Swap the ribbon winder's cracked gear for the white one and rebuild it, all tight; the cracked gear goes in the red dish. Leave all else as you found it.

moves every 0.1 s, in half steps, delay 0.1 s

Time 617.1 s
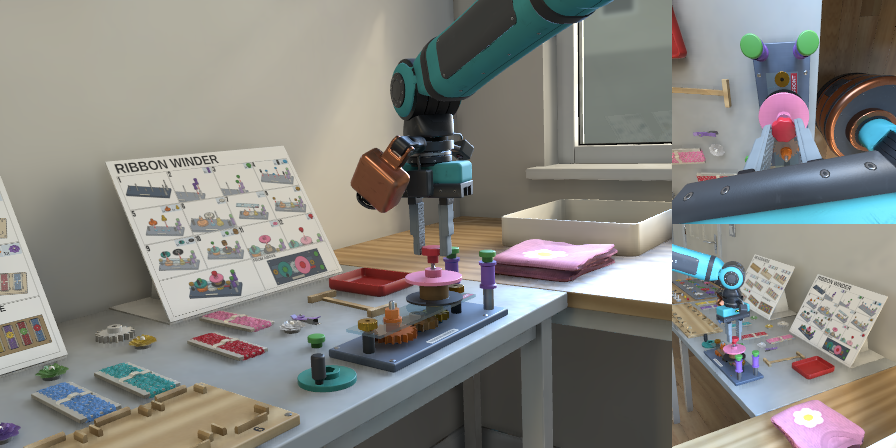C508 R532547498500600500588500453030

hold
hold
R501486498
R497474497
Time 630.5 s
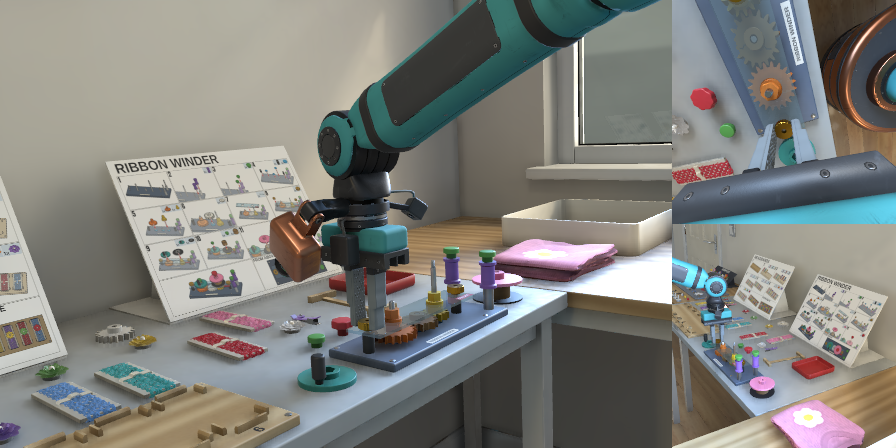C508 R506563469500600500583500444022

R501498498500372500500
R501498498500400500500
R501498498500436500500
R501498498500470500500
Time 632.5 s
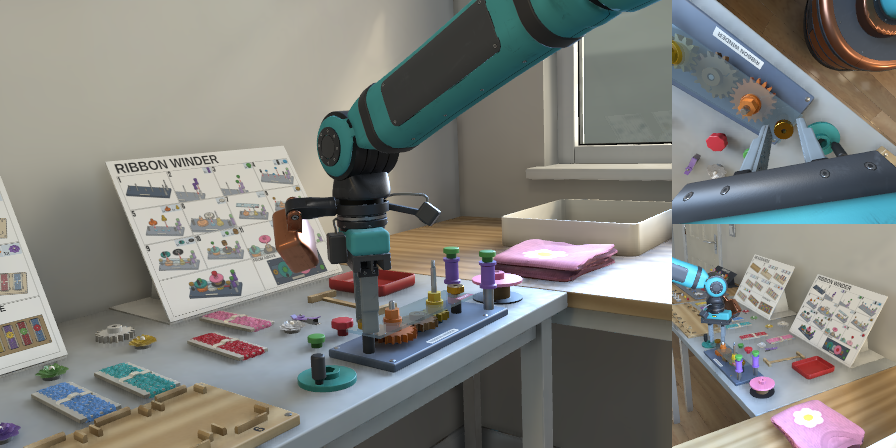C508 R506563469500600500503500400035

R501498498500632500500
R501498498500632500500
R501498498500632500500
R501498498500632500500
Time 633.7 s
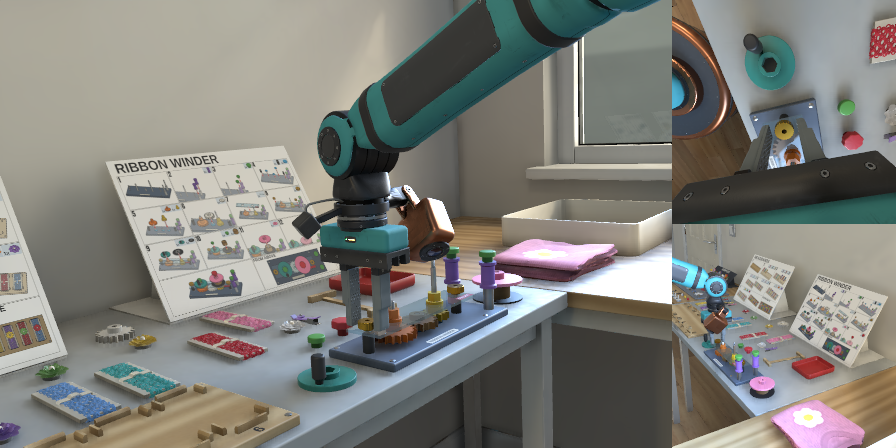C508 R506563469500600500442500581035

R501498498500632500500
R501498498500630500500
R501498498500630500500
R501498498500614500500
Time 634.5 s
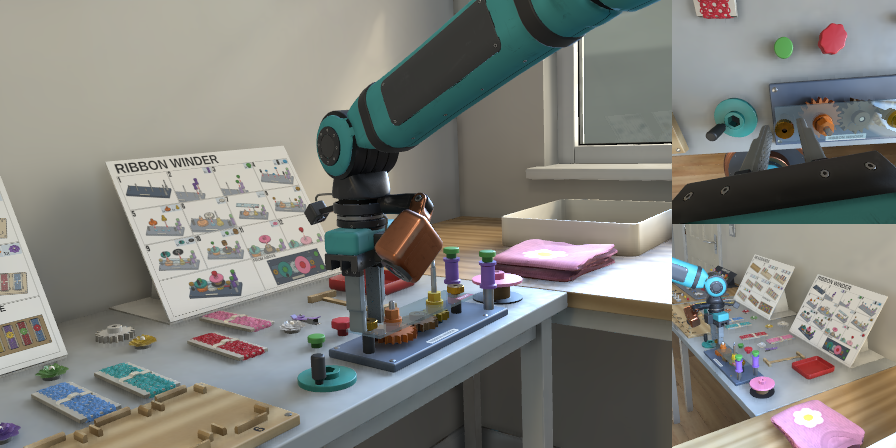C508 R506563469500600500556500583027

hold
R501498498
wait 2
R501498498500454500500
R501498498500410500500
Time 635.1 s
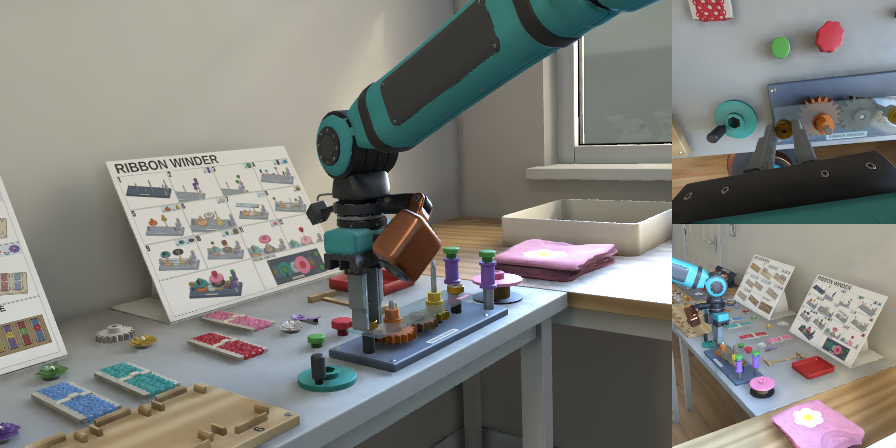C508 R506563469500600500552500586022

R501498498500376500500
R501498498500370500500
R501498498500370500500
R501498498500370500500
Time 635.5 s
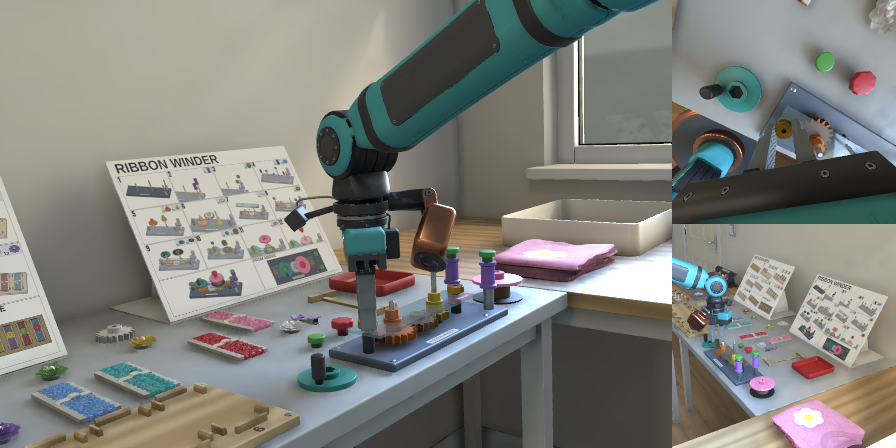C508 R506563469500600500477500597022

R501498498500368500500
R501498498500368500500
R501498498500368500500
R501498498500368500500
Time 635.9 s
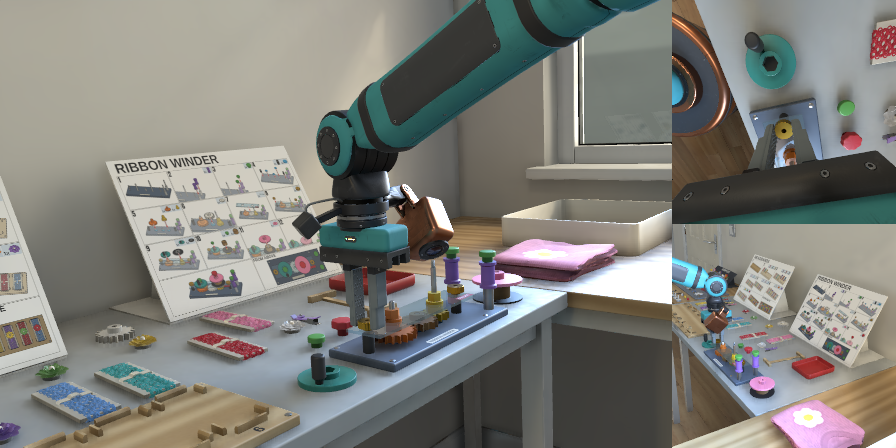C508 R506563469500600500413500550022

R501498498500368500500
R501498498500368500500
R501498498498370499500
R501498498498370499500
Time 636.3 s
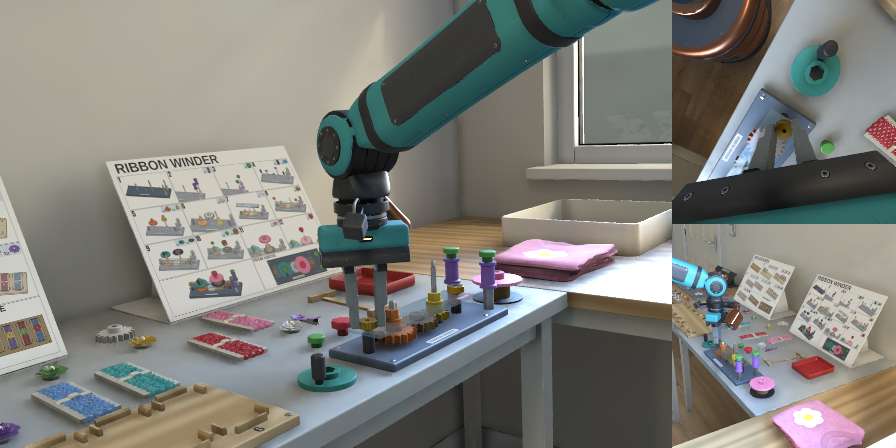C508 R506563469500600500404500471022

R501498498500368500500
R501498498500368500500
R501498498500368500500
R501498498500368500500
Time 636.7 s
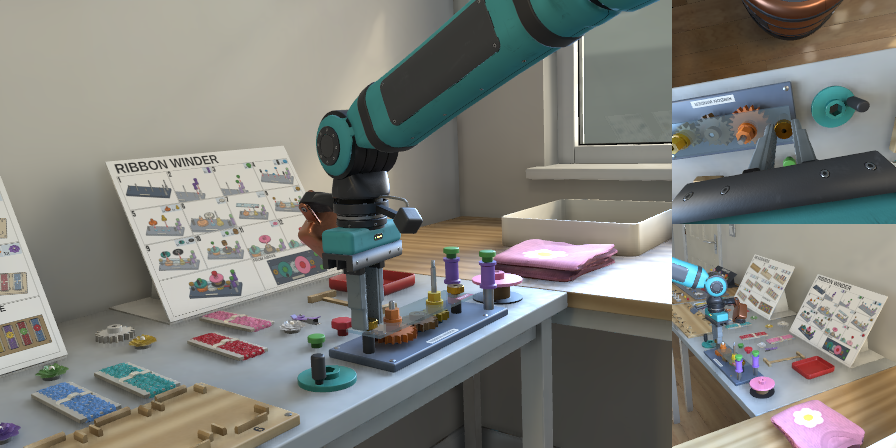C508 R506563469500600500446500416022

R501498498500368500500
R501498498500368500500
R501498498500370500500
R501498498500370500500
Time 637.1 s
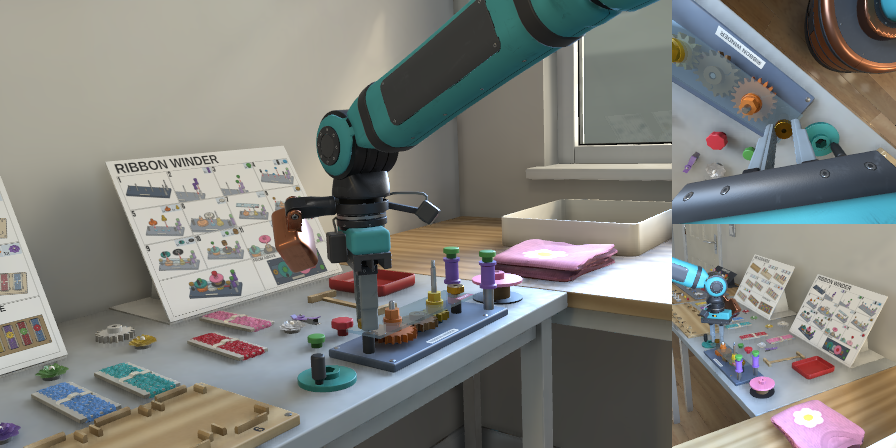C508 R506563469500600500534500406022

R501498498500368500500
R501498498500368500500
R501498498500368500500
R501498498500370500500
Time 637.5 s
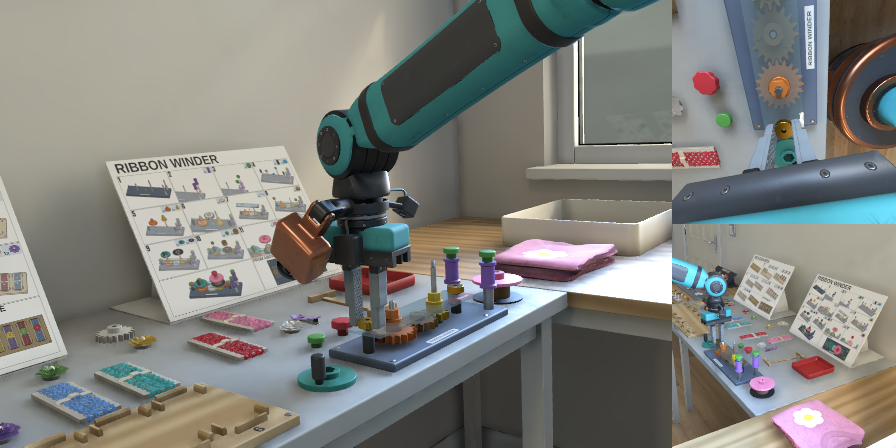C508 R506563469500600500587500452022

R501498498500386500500
R501498498500414500500
R501498498500448500500
R501498498500476500513
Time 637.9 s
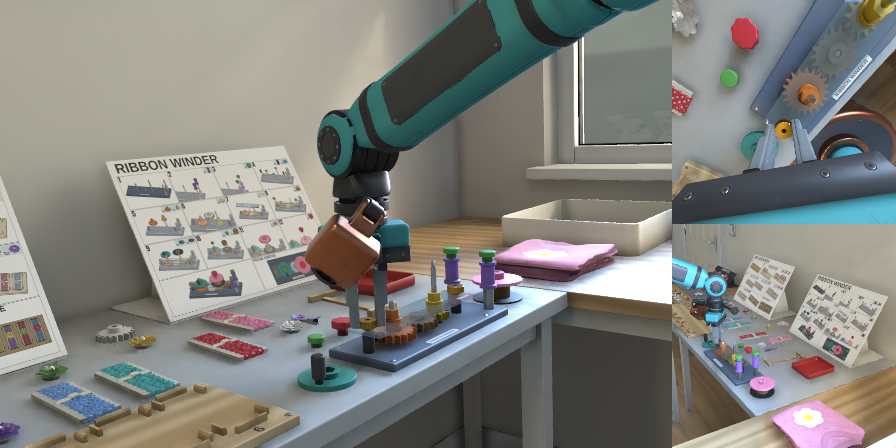C508 R506563469500600500599500514022

hold
R501498498500498500500
hold
hold
R501498498500528500500
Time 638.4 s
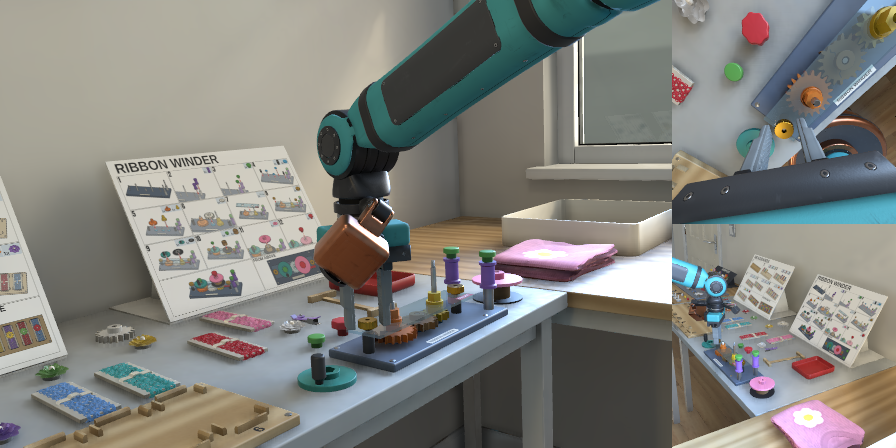C508 R506563469500600500598500521035

R501498498500572500500
R501498498500610500500
R500498500500628500500
R500498500500632500500
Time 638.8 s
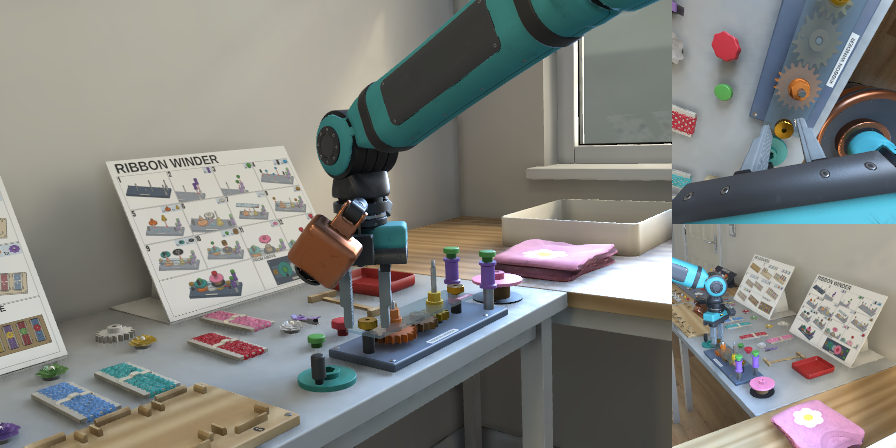C508 R506563469500600500597500476035

R503498499500632500500
R503498499500632500500
R501498498502632501500
R501498498502632501500
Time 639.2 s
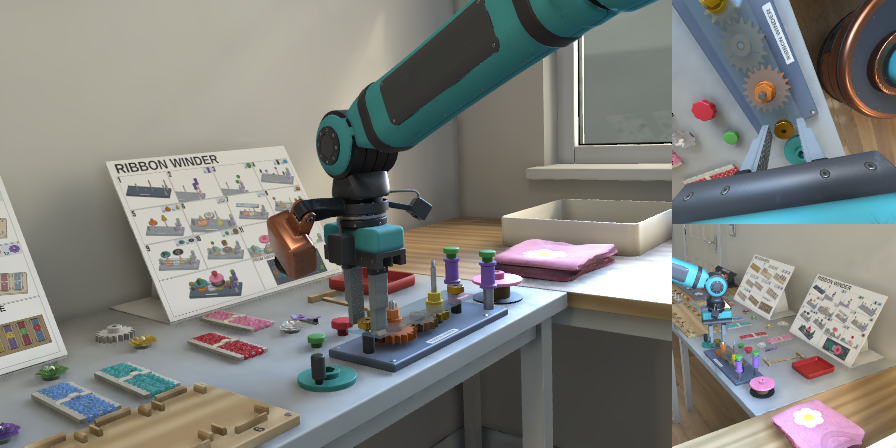C508 R506563469500600500540499408035

R501498498502630501500
R501498498500630500500
R501498498500630500500
R501498498500632500500
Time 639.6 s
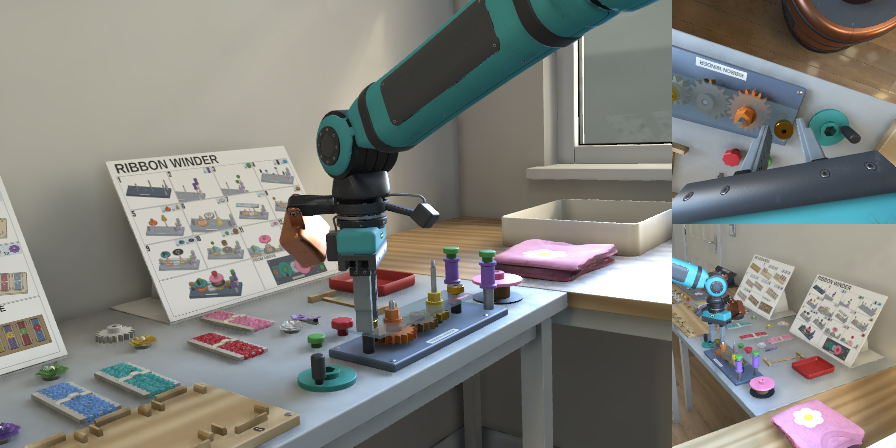C508 R506563469500600499461500408035

R501496498502632501500
R501496498502632501500
R501498498502632501500
R501498498500632500500
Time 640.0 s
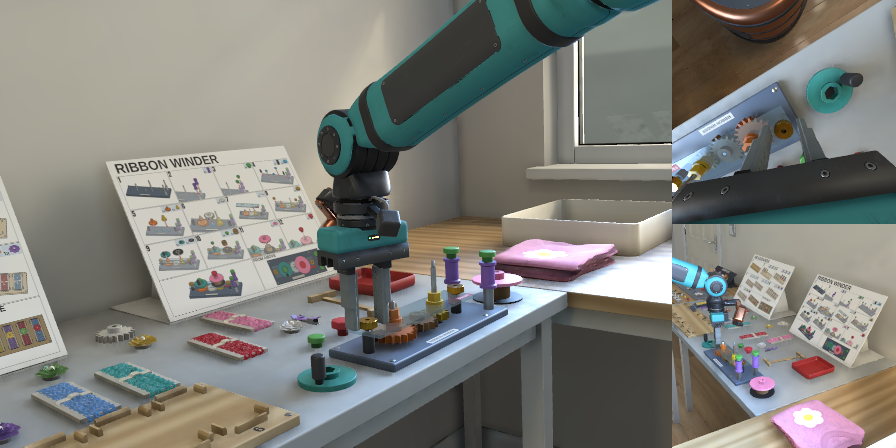C508 R506563469500600500406500465035

R501498498500632500500
R500498500500630500500
R503498499501630498500
R503498499500630500500
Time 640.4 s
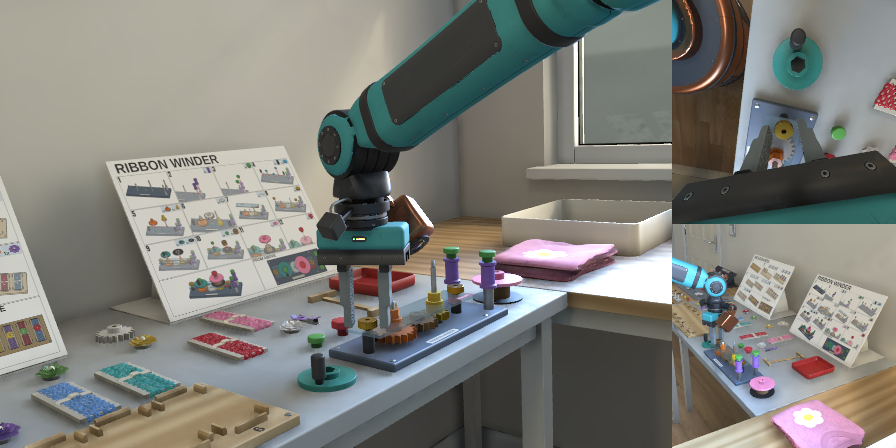C508 R506563469500600500410500544035

R501498498500632500500
R501498498500632500500
R501498498498632499500
R500498500498632499500
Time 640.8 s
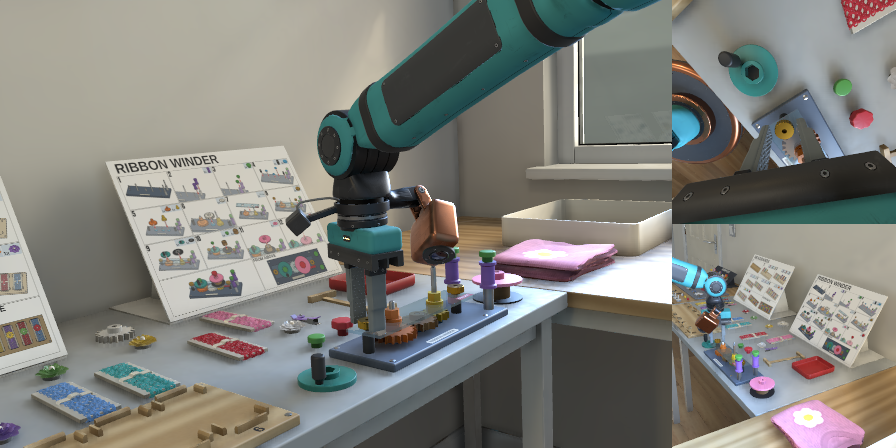C508 R506563469500600500461500592035

R500498500500632500500
R500498500500622500500
R501498498500596500500
R501498498500566500500
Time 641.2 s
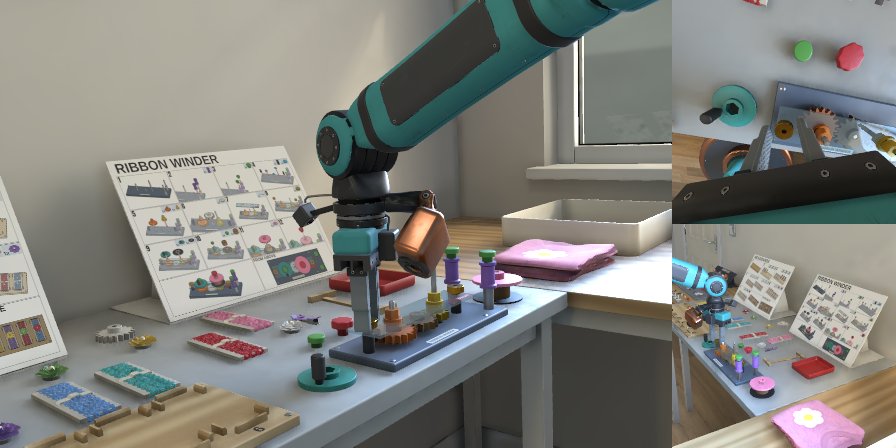C508 R506563469500600500544500590035

R501498498500534500500
R501498498500514500465
hold
hold
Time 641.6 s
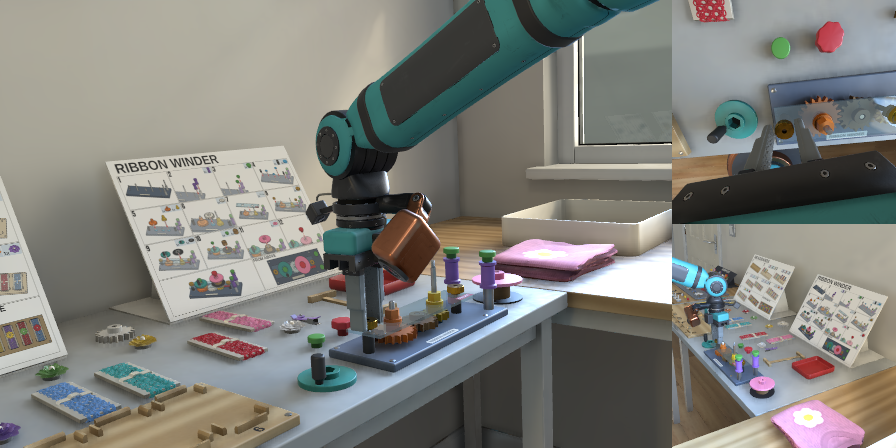C508 R506563469501600500557500582023

hold
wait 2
R501498498500454500500
R501496498500408500500
R501496498500376500500
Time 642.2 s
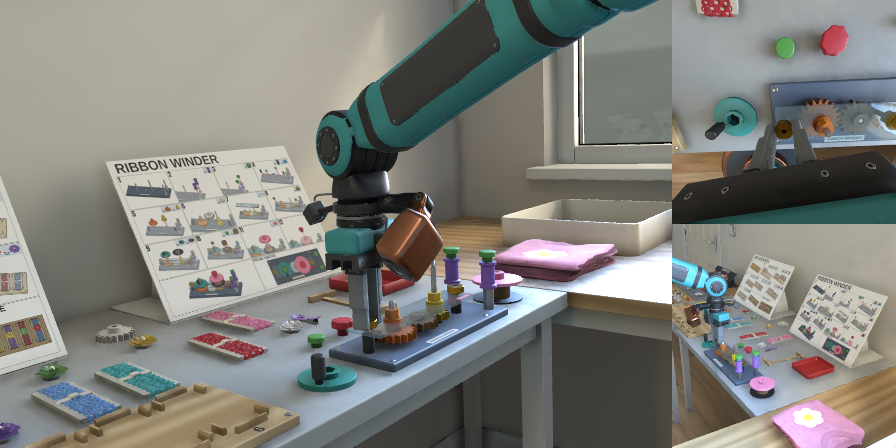C508 R506563469500600500545500589022

R501498498500370500500
R501498498500370500500
R501498498500370500500
R501498498500368500500
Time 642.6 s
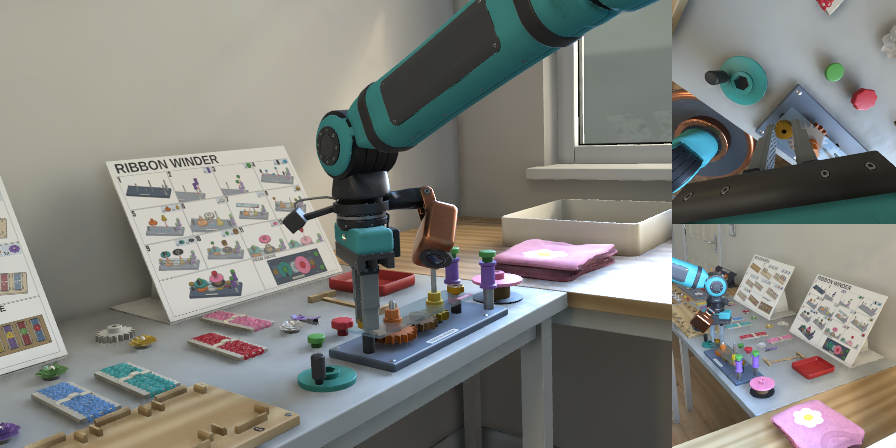C508 R506563469500600500458500591022

R501496498500368500500
R501496498500368500500
R501496498500368500500
R501496498500368500500
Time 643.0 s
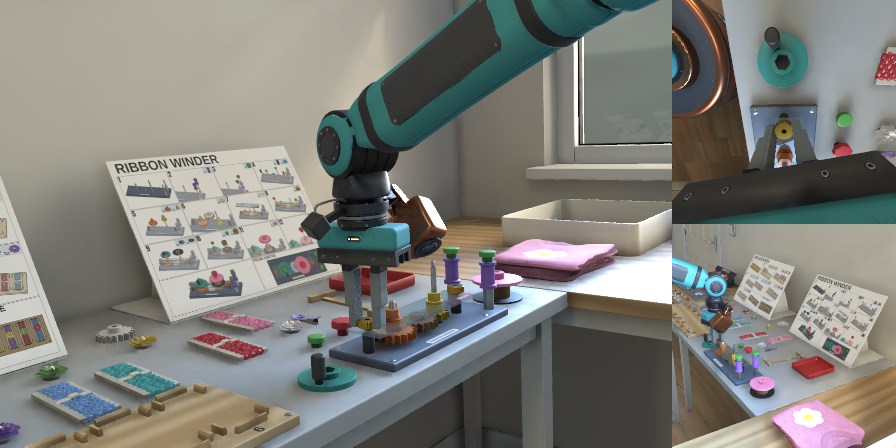C508 R506563469500600500405500531022

R501496498498368499500
R501498498498370499500
R501498498500370500500
R501498498500368500500
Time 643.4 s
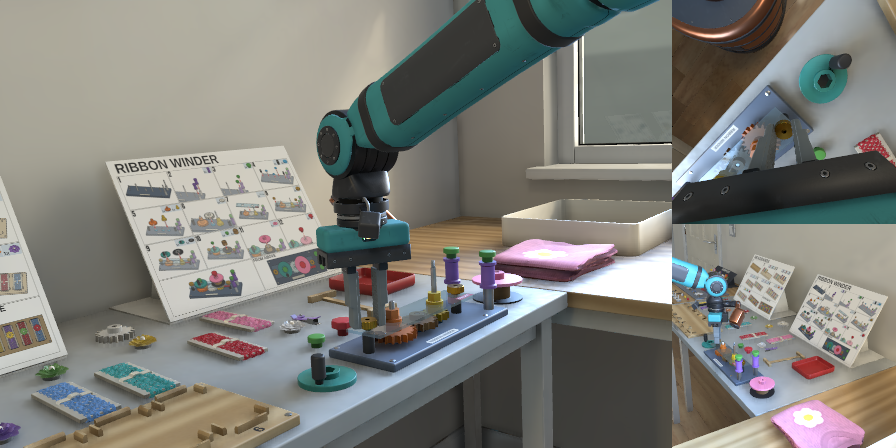C508 R506563469500600500412500453022

R501496498500368500500
R501496498500368500500
R501496498500368500500
R501498498500368500500
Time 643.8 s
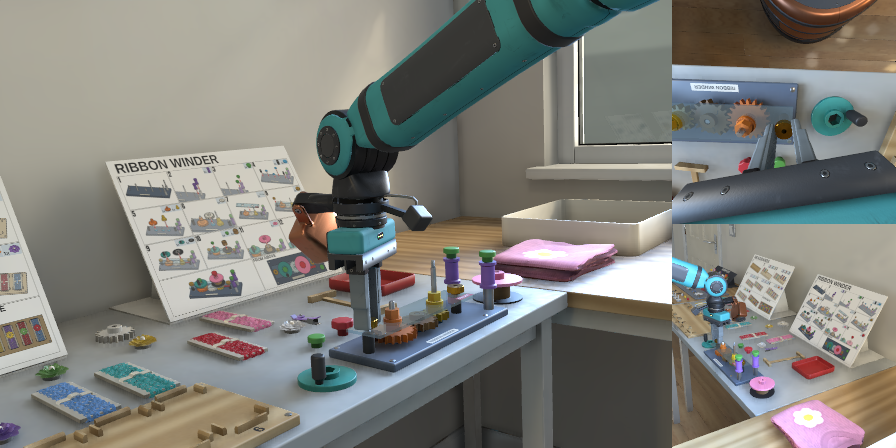C508 R506563469500600500474500403022

R501498498500368500500
R501498498500370500500
R501498498500370500500
R501496498500368500500
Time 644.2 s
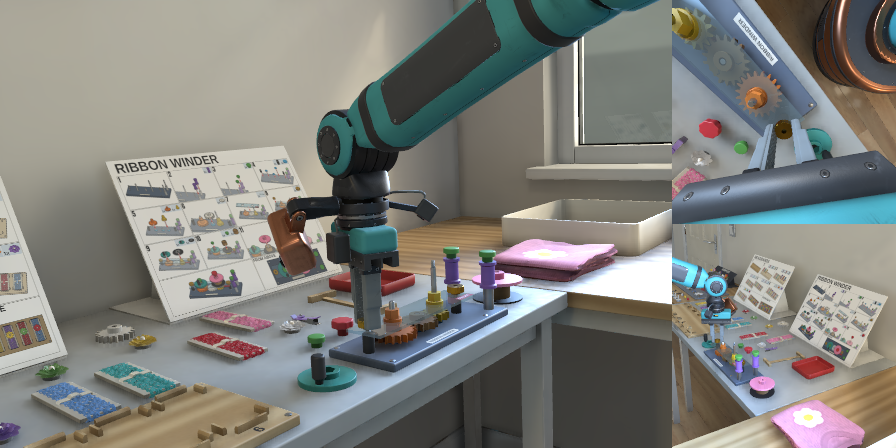C508 R506563469500600500552500415022

R501496498500368500500
R501496498500368500500
R501496498500370500500
R501496498498386499500
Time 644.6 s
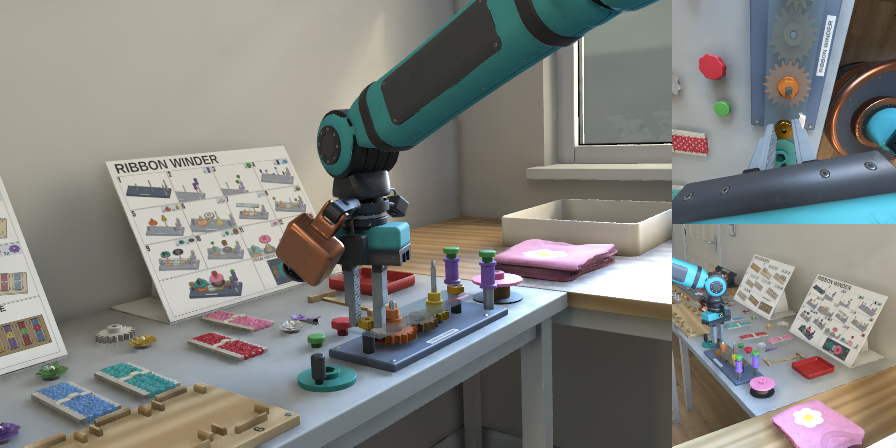C508 R506563469500600500598500480022

R501498498500414500500
R501498498500448500500
R501498498500476500513
hold
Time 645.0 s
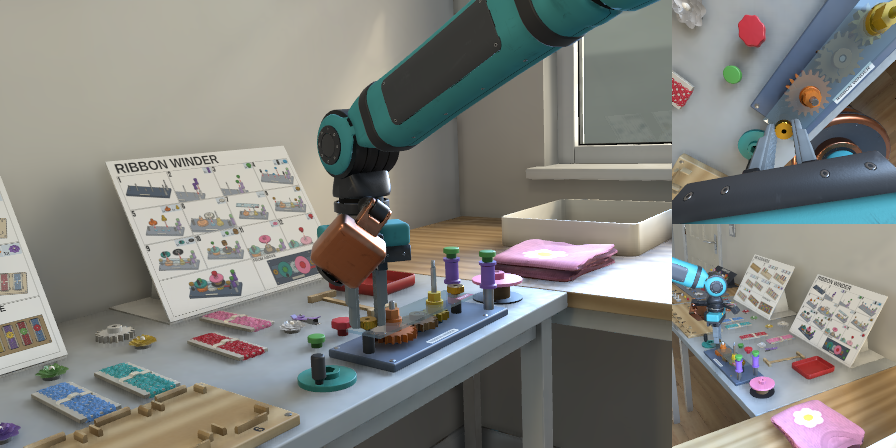C508 R506563469500600500598500519023

hold
R501498498500528500500
R501498498500572500500
R501498498500610500500
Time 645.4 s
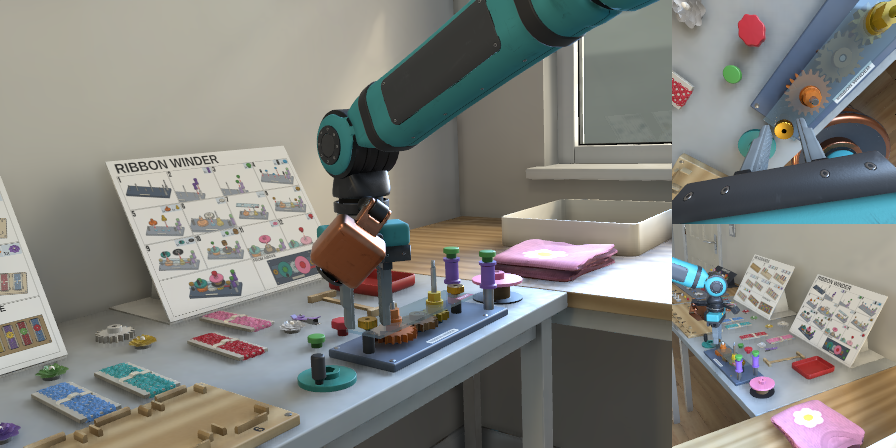C508 R506563469500600500600500505035

R501498498500628500500
R501496498500630500500
R501496498500632500500
R501498498500632500500
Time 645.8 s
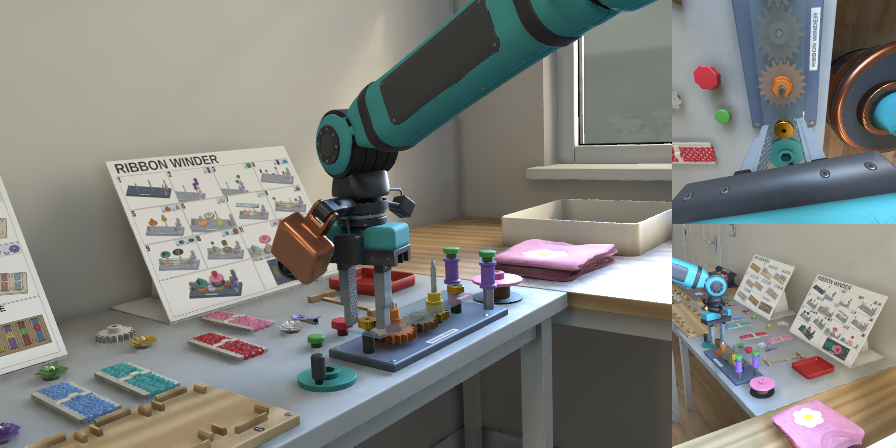C508 R506563469500600500573500432035

R503498499502632501500
R503498499502630501500
R501498498502630501500
R501498498500632500500
